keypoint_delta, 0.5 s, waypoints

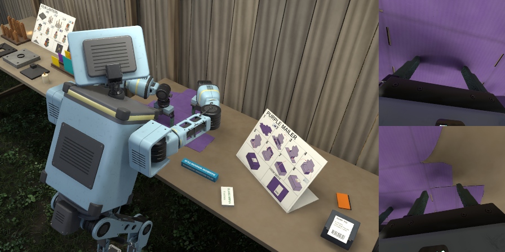R 105 1256 1650, -7 100 1, 87 6 -50, 70. L -97 1309 1673, 1 100 1, 81 0 -59, 103. Base. Camera 1324, 2 62 78, 100 -4 0

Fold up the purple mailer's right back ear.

R510557513501499505497499498 L498515499500501497494499503 B500500500
